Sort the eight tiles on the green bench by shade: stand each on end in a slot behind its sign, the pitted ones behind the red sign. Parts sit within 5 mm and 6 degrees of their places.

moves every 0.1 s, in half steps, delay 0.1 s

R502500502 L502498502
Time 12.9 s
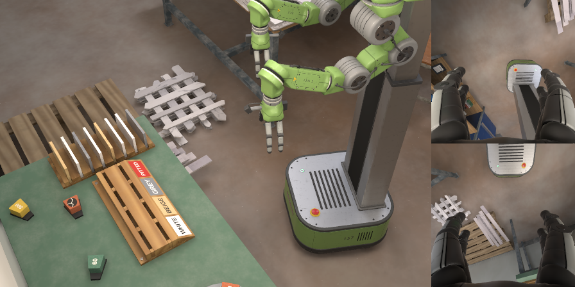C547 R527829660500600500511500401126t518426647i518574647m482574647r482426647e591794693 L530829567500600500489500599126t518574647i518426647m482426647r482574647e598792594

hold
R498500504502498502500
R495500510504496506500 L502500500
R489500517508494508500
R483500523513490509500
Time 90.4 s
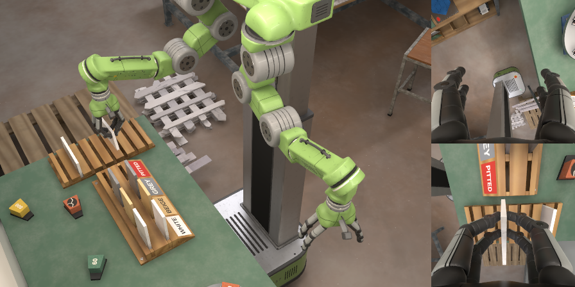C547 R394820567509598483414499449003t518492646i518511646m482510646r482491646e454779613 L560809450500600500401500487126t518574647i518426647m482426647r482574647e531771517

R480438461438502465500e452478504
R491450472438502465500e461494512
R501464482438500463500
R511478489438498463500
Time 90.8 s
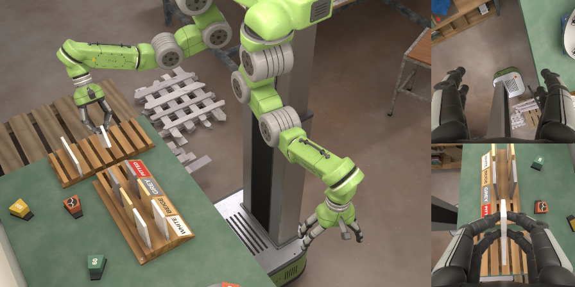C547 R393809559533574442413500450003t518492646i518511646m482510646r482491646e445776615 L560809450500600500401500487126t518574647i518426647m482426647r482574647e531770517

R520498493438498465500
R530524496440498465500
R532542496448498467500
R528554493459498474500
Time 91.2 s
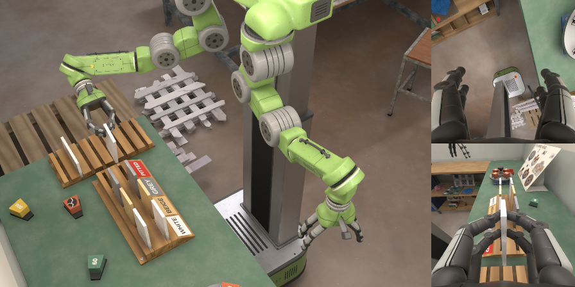C547 R399812557549532419414501449003t518492646i518511646m482510646r482492646e444781618 L560809450500600500401500487126t518574647i518426647m482426647r482574647e531770517

R518546491469498484500
R510526493481500489500
R506512496492500494500
R504506500
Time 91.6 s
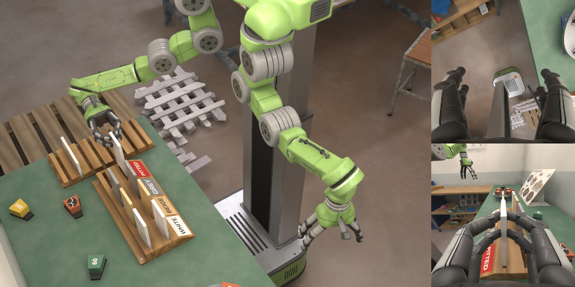C547 R401818554551514415415500448003t518492646i518511646m482510646r482492646e441785618 L560809450500600500401500487126t518574647i518426647m482426647r482574647e531770517

R502502502
hold
hold
hold
R502500504498500500500
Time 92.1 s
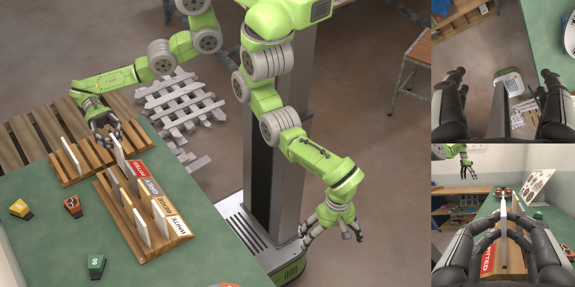C547 R401819554551514415415500448003t518492646i518511646m482510646r482492646e441785618 L560809450500600500401500487126t518574647i518426647m482426647r482574647e531770517

R504502504496500502500
R504504506496502502500
R502506506496502502500
R500506504
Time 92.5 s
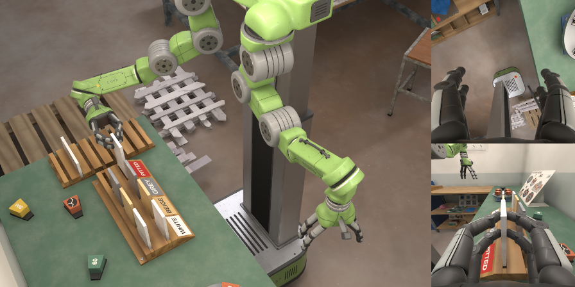C547 R401820555551513415414498449003t518492646i518511646m482510646r482492646e442786618 L560809450500600500401500487126t518574647i518426647m482426647r482574647e531770517

R500506502m500464476r500534479
R502508502
R502510502
R502508502
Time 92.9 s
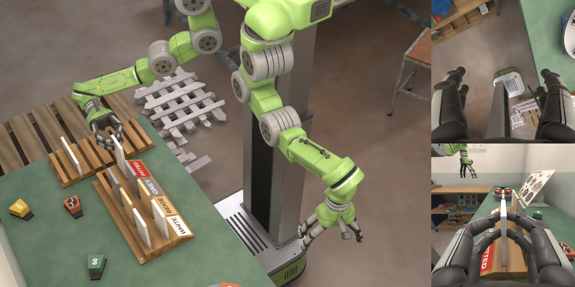C547 R401822555551513415414498449003t518492646i518511646m482510646r482491646e441787618 L560809450500600500401500487126t518574647i518426647m482426647r482574647e531770517

R502508502
R502508502
R500508502
R500508502
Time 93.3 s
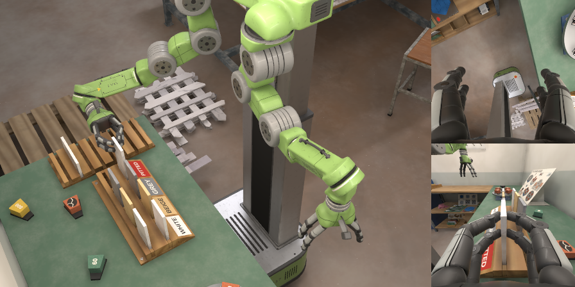C547 R401824555551513415414498449003t518492646i518511646m482510646r482491646e440787618 L560809450500600500401500487126t518574647i518426647m482426647r482574647e531770517

R502510502
R502510502
R500508502
R500508502
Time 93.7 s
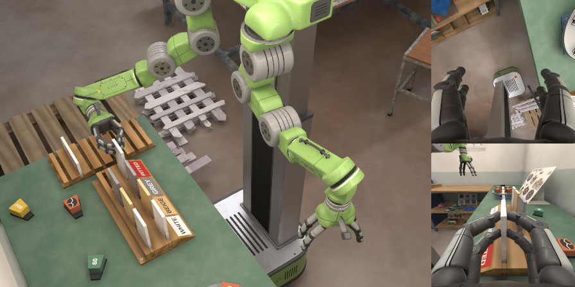C547 R401827555551513415414498449003t518492646i518511646m482510646r482491646e440788618 L560809450500600500401500487126t518574647i518426647m482426647r482574647e531770517

R502508502
R502508502
R502508502
R500508502
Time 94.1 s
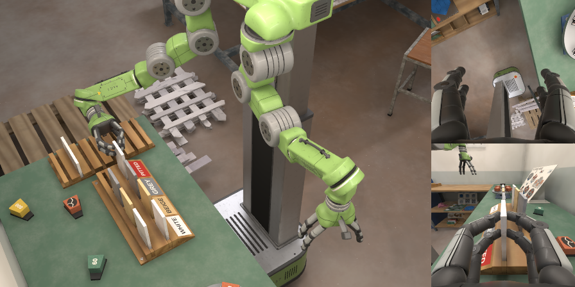C547 R401829555551513415414498449003t518492646i518511646m482510646r482491646e439789618 L560809450500600500401500487126t518574647i518426647m482426647r482574647e531770517

R500508502
R502506502
hold
R500498502
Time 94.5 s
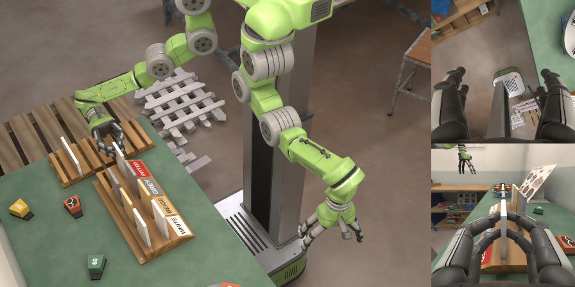C547 R401830555550513415414497449003t518492646i518511646m482510646r482491646e438789618 L560809450500600500401500487126t518574647i518426647m482426647r482574647e531770517

R500498502
hold
hold
hold
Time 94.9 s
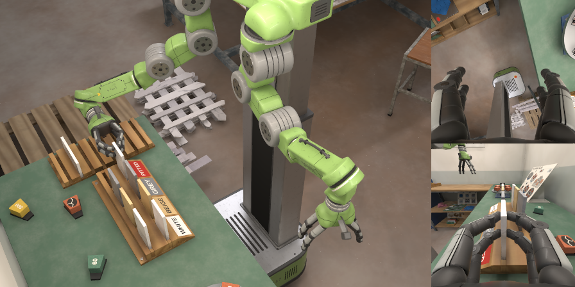C547 R401830555551513415414498449003t518492646i518511646m482510646r482491646e439789618 L560809450500600500401500487126t518574647i518426647m482426647r482574647e531770517

hold
R502498504t500516492i500477488m500475487r500523488
R502496504t500504499i500494498m500493498r500506498
Rt500499500i500501500m500501500r500499500
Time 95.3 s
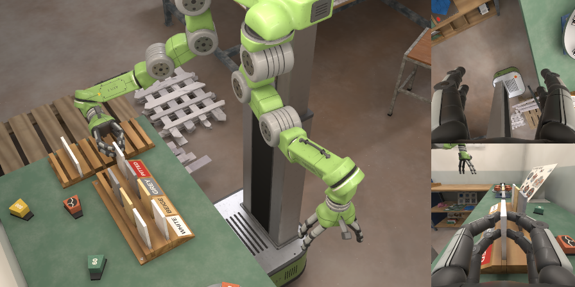C547 R401830555551513415414498449004t518491646i518511646m482511646r482491647e439789618 L560809450500600500401500487126t518574647i518426647m482426647r482574647e531770517

R500494504t500499500i500501500r500499500
R493492516t500499499i500502499m500501499r500499499
R482492531502500502500t500498499i500502499m500502499r500498499
R464494546512500507500t500493500i500507500m500506500r500492500
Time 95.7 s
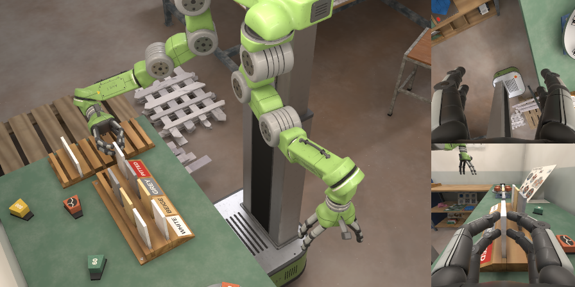C547 R399829558550514415414497449009t518489646i518514646m482513646r482488646e437788619 L560809450500600500401500487126t518574647i518426647m482426647r482574647e531770517

R449494553525500515500t500487500i500511500m500512500r500487500
R438494547541500524500i500509501m500510501
R434494535554500531500r500493500
R441496513560500535500t500498500
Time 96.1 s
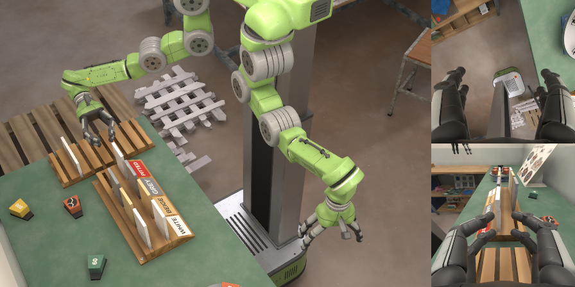C547 R386829568545545423414498449031t518476646i518523647m482523647r482477646e433783620 L560809450500600500401500487126t518574647i518426647m482426647r482574647e531770517

R451496491562500537500
R464496464562500537500
R473496445562500537500
R475498439562500539500e503500438
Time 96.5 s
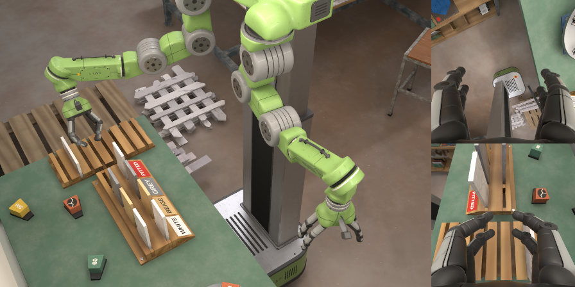C547 R376830563528584454415500447032t518476646i518524647m482524647r482476646e433781612 L560809450500600500401500487126t518574647i518426647m482426647r482574647e531771517

R473500445560502537500e497500434 Le500502498
R468502462556502535500
R465506478552500533500
R472510493541500526500
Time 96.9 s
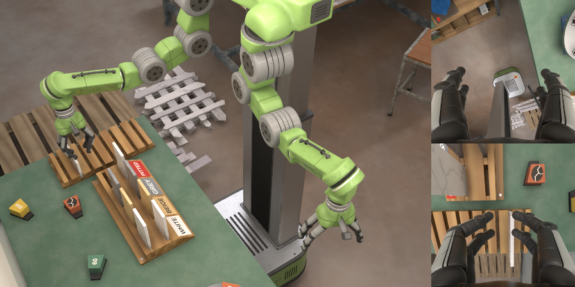C547 R368831555503600495415500448032t518476646i518524647m482524647r482476646e431780598 L560809450500600500401500487126t518574647i518426647m482426647r482574647e531771517

R478510501531500518500
R486508505521500513500
R494506506510500507500
R498506506504500504500
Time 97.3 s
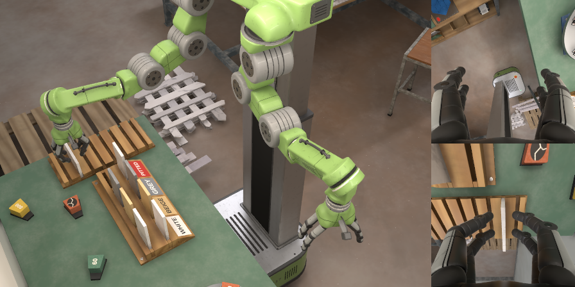C547 R364832555493599511415500448032t518476646i518524647m482524647r482476646e430780593 L560809450500600500401500487126t518574647i518426647m482426647r482574647e531771517

R500506504
hold
hold
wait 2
R500510504t500502500i500497500m500497500r500503500
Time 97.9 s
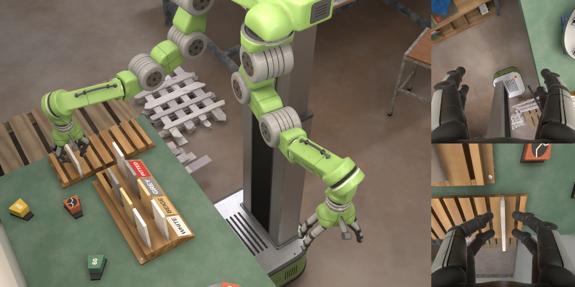C547 R364833555493599512415500448032t518476646i518524647m482524647r482476646e431780593 L560809450500600500401500487126t518574647i518426647m482426647r482574647e531771517

R500518506t500504500i500495500m500494500r500505500
R500522506i500495500
R498522506t500504501i500495500m500494500r500505500
R498524506t500504501i500495500m500494500r500505500
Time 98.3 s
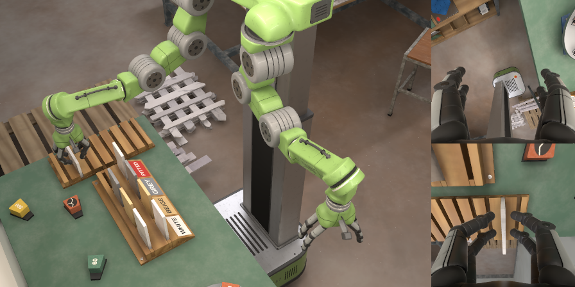C547 R364837556493599512415500448024t518480646i518519647m482519647r482480646e431782594 L560809450500600500401500487126t518574647i518426647m482426647r482574647e531771517

R500524506t500504500i500495500m500494500r500505500
R500520504t500506500i500495500m500494500r500505500
R500516504t500506500i500495500m500494500r500505500
R498510504t500505500i500495500m500494500r500505500
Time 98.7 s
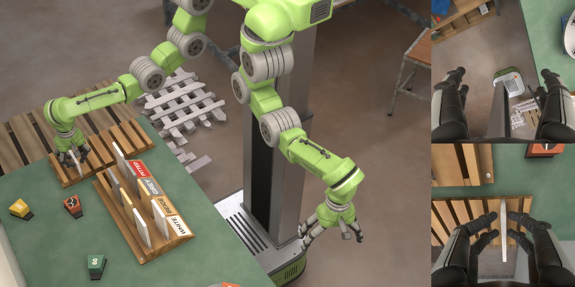C547 R364843556493599512415500448013t518485647i518514647m482513647r482486647e431784594 L560809450500600500401500487126t518574647i518426647m482426647r482574647e531771517

R500506504t500506500i500495500m500494500r500505500
Rt500501500i500494500m500499499r500501500
Rt500506498i500492497m500490496r500508497
Rt500515492i500479488m500476487r500521489
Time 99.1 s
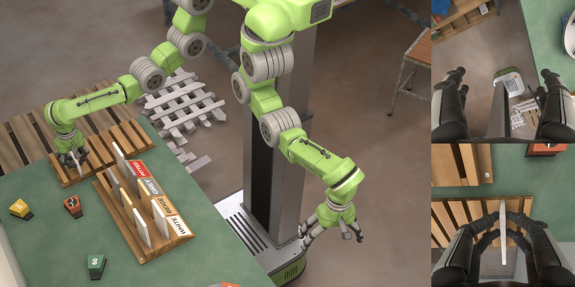C547 R363843557493599512415500448006t518488648i518511648m482511648r482488647e431784594 L560809450500600500401500487126t518574647i518426647m482426647r482574647e531771517

Rt500524486i500468479m500465478r500533480
Rt500526484i500466477m500464475r500535477
Rt500525485i500467478m500464476r500534478
R500488502t500524486
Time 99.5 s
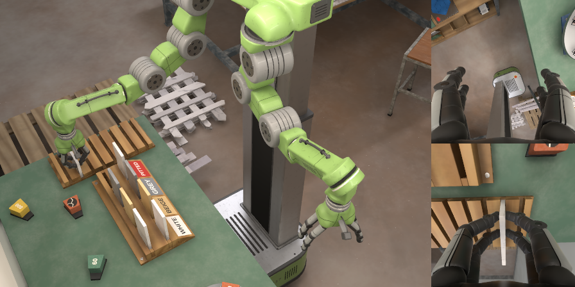C547 R363844557493599512415500448003t518490646i518509646m482509646r482490646e431784594 L560809450500600500401500487126t518574647i518426647m482426647r482574647e531771517

R500470502
R504444502494502496500r500534479
R510414499488502493500
R520394499473500483500
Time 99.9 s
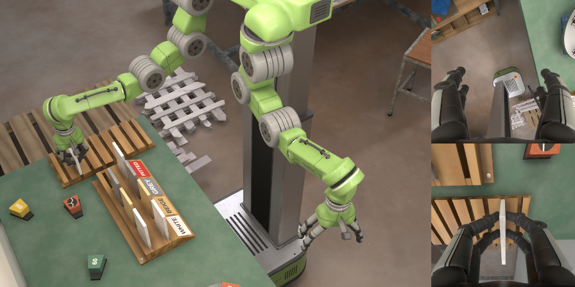C547 R364836556495600508414500448003t518490646i518509646m482509646r482490646e431780595 L560809450500600501401500487126t518574647i518426647m482426647r482574647e531771517

R528386497456500472500
R532394496446500465500e484450539
R532408494442500463500
R530428494442500463500
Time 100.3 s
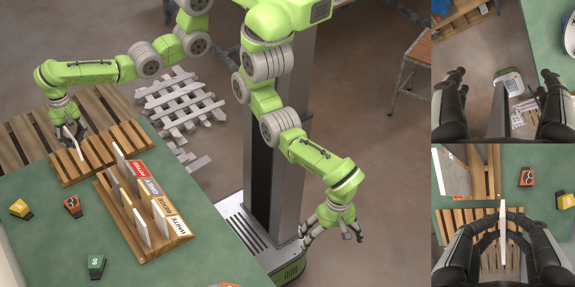C547 R371813554514596475414499448003t518490646i518509646m482509646r482490646e429770604 L560809450500600500401500487126t518574647i518426647m482426647r482574647e531770517

R532448494440498461500
R532472494440498461500
R534500494440500461500
R536528492440500463500
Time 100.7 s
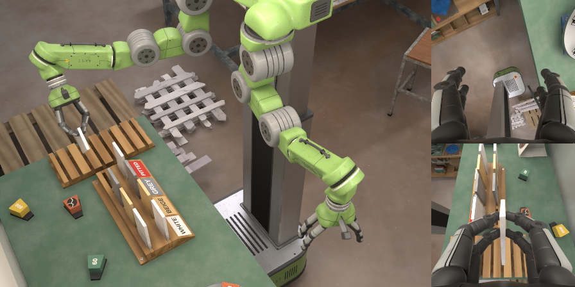C547 R378804551538568438415500448003t518490646i518509646m482509646r482490646e429770611 L560809450500600500401500487126t518574647i518426647m482426647r482574647e531771517

R538552490442500465500
R536562490448500469500
R530558490459500474500
R522542493471500483500
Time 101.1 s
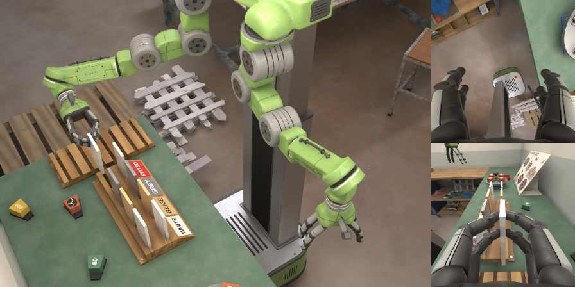C547 R386814548550527418415500448003t518490646i518509646m482509646r482490646e427779614 L560809450500600500401500487126t518574647i518426647m482426647r482574647e531771517

R514522497484502491500
R508508502492502494500
R504504502
R502502502
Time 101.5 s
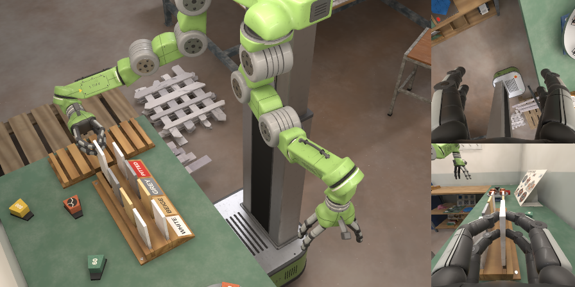C547 R388819547551513415414500448003t518490646i518509646m482509646r482490646e427782614 L560809450500600500401500487126t518574647i518426647m482426647r482574647e531771517

hold
hold
hold
R500500502
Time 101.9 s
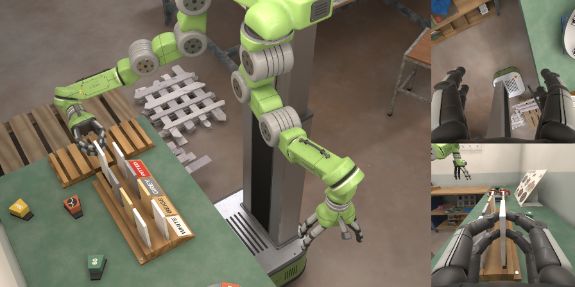C547 R388819547551514415414500448003t518490646i518509646m482509646r482490646e427782614 L560809450500600500401500487126t518574647i518426647m482426647r482574647e531771517

R500502504498500502500
R500504504
R500504504
R500504504498498500500
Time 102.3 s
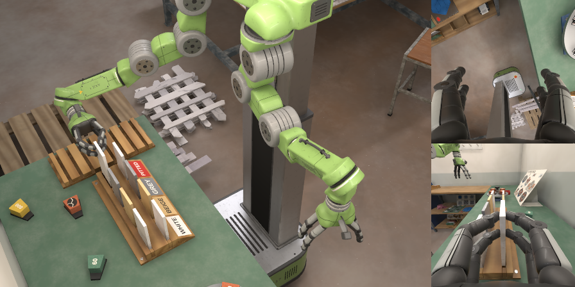C547 R388820547551514415415499448003t518490646i518509646m482509646r482490646e426782614 L560809450500600500401500487126t518574647i518426647m482426647r482574647e531771517

R500506502
R500508502
R502508502
R502508502i500466478m500465477
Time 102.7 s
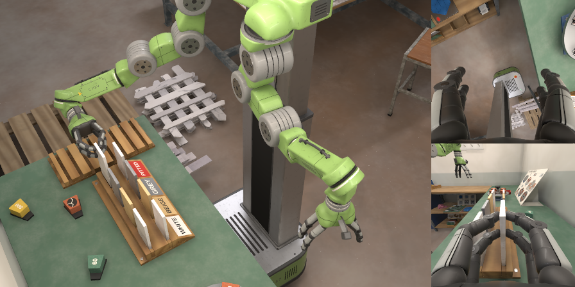C547 R388822547552513416415499447003t518490646i518509646m482509646r482490646e425782613 L560809450500600500401500487126t518574647i518426647m482426647r482574647e531771517

R502508502
R502508502
R502510502
R502508502
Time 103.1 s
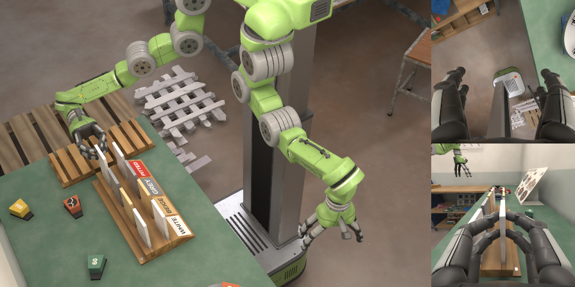C547 R388825547552513416415499447003t518490646i518509646m482509646r482490646e424783613 L560809450500600500401500487126t518574647i518426647m482426647r482574647e531771517

R502508502
R502508502
R502508502
R502508502
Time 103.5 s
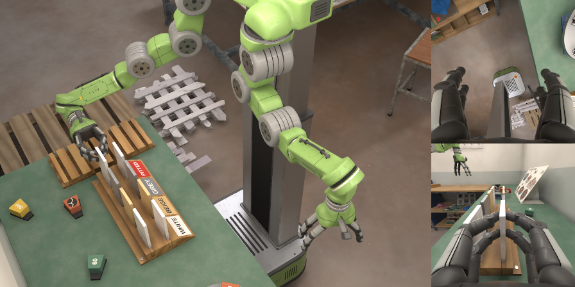C547 R388827547552513416415499447003t518490646i518509646m482509646r482490646e423784613 L560809450500600500401500487126t518574647i518426647m482426647r482574647e531771517

R500508502
R500508502
R502508502
R502508502
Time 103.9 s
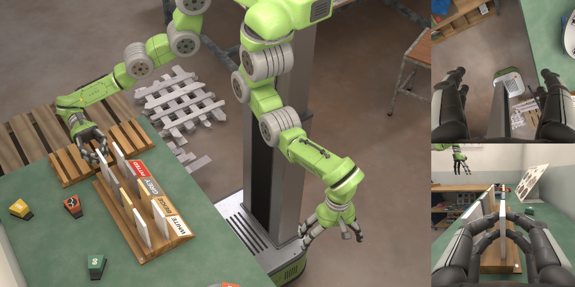C547 R388829547552513416415499447003t518490646i518509646m482509646r482490646e422784613 L560809450500600500401500487126t518574647i518426647m482426647r482574647e531771517

R502508502
R502508504
R502498502
hold
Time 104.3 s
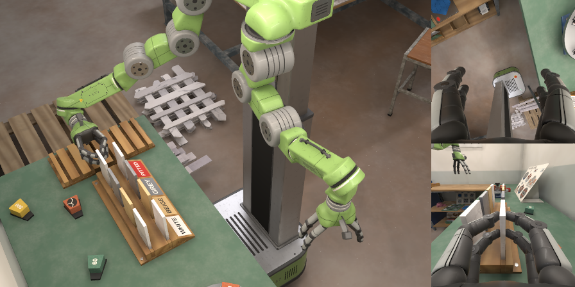C547 R388830547552513416415498447003t518490646i518509646m482509646r482490646e421784613 L560809450500600500401500487126t518574647i518426647m482426647r482574647e531771517

R500498502
hold
hold
hold
